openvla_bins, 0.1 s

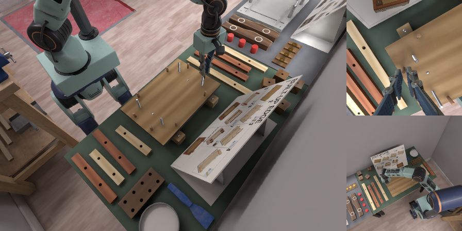R 131 -190 782, 5 49 87, -82 52 -24, 13. Base. Camera 706, -5 -49 -87

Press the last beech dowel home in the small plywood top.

128 127 127 128 128 128 48 128 128 128
